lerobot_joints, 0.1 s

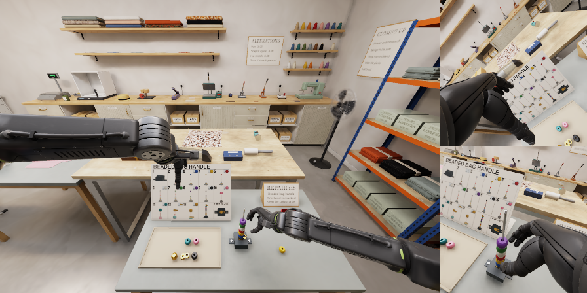R joints 56 60 -84 117 33 -38 87, 484 -134 176, -1 50 -86, 100 0 0, 38, tips 13 14 104, 20 64 105, 5 65 105, -8 34 55, -18 32 50. L joints 127 40 -113 118 78 -70 80, 501 112 424, 0 0 -100, -100 0 0, 81, tips 13 10 103, 18 -89 104, 3 -90 105, -11 -90 102, -24 -88 86. Torso joints 821. Base. Camera 143 -4 735, 86 -2 -51, -2 -100 0
{"right_j1.pos": 55.5, "right_j2.pos": 59.8, "right_j3.pos": -83.8, "right_j4.pos": 116.8, "right_j5.pos": 33.4, "right_j6.pos": -37.6, "right_j7.pos": 86.9, "right_grip.pos": 47, "right_thumb_x.pos": 12.8, "right_thumb_y.pos": 13.7, "right_thumb_z.pos": 104.4, "right_index_x.pos": 20.4, "right_index_y.pos": 64.3, "right_index_z.pos": 105.3, "right_middle_x.pos": 5.1, "right_middle_y.pos": 64.6, "right_middle_z.pos": 105.3, "right_ring_x.pos": -8.2, "right_ring_y.pos": 33.7, "right_ring_z.pos": 55.2, "right_little_x.pos": -17.7, "right_little_y.pos": 32.5, "right_little_z.pos": 50.0, "left_j1.pos": 126.9, "left_j2.pos": 40.0, "left_j3.pos": -113.4, "left_j4.pos": 118.2, "left_j5.pos": 78.4, "left_j6.pos": -69.5, "left_j7.pos": 80.3, "left_grip.pos": 100, "left_thumb_x.pos": 12.7, "left_thumb_y.pos": 10.4, "left_thumb_z.pos": 103.3, "left_index_x.pos": 17.7, "left_index_y.pos": -89.1, "left_index_z.pos": 104.2, "left_middle_x.pos": 3.4, "left_middle_y.pos": -89.6, "left_middle_z.pos": 105.2, "left_ring_x.pos": -10.5, "left_ring_y.pos": -90.1, "left_ring_z.pos": 102.1, "left_little_x.pos": -23.6, "left_little_y.pos": -87.9, "left_little_z.pos": 85.7, "t1.pos": 820.8, "forward.pos": 0.0, "left.pos": 0.0, "turn_left.pos": 0.0}

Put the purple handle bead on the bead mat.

{"right_j1.pos": 57.0, "right_j2.pos": 54.1, "right_j3.pos": -85.2, "right_j4.pos": 110.4, "right_j5.pos": 34.0, "right_j6.pos": -36.5, "right_j7.pos": 86.1, "right_grip.pos": 47, "right_thumb_x.pos": 12.9, "right_thumb_y.pos": 13.7, "right_thumb_z.pos": 104.5, "right_index_x.pos": 20.4, "right_index_y.pos": 64.4, "right_index_z.pos": 105.3, "right_middle_x.pos": 5.1, "right_middle_y.pos": 65.2, "right_middle_z.pos": 105.4, "right_ring_x.pos": -8.2, "right_ring_y.pos": 34.2, "right_ring_z.pos": 55.0, "right_little_x.pos": -17.5, "right_little_y.pos": 32.5, "right_little_z.pos": 50.2, "left_j1.pos": 127.0, "left_j2.pos": 40.1, "left_j3.pos": -113.4, "left_j4.pos": 118.4, "left_j5.pos": 78.3, "left_j6.pos": -69.6, "left_j7.pos": 80.4, "left_grip.pos": 100, "left_thumb_x.pos": 12.7, "left_thumb_y.pos": 10.4, "left_thumb_z.pos": 103.3, "left_index_x.pos": 17.7, "left_index_y.pos": -89.1, "left_index_z.pos": 104.2, "left_middle_x.pos": 3.4, "left_middle_y.pos": -89.6, "left_middle_z.pos": 105.2, "left_ring_x.pos": -10.5, "left_ring_y.pos": -90.1, "left_ring_z.pos": 102.1, "left_little_x.pos": -23.6, "left_little_y.pos": -87.9, "left_little_z.pos": 85.7, "t1.pos": 821.2, "forward.pos": 0.2, "left.pos": 0.0, "turn_left.pos": 0.0}
